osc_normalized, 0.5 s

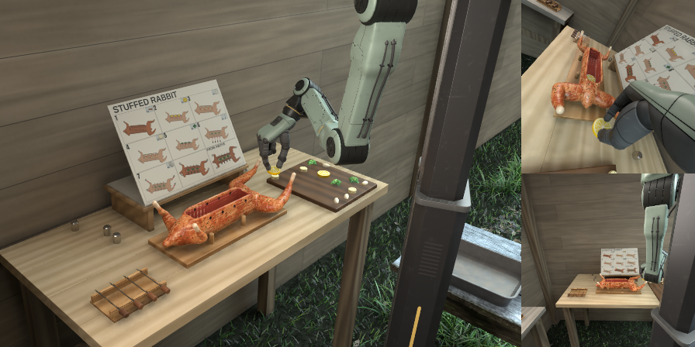R 385 -259 122, -4 5 -100, 75 66 0, 10, tips 20 35 149, 21 74 151, 8 53 78, -14 51 69. Base. Camera -15 1236 839, 25 -86 -44, -95 -30 4

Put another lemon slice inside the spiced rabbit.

[0.247, 0.683, 0.130, 0.006, -0.086, 0.278, 1.00, 0.000, 0.000, 0.000, 0.000, 0.000, 0.000, 0.000, 0.000, 0.000, 0.000, 0.000, 0.000, 0.000, 0.000, 0.000]
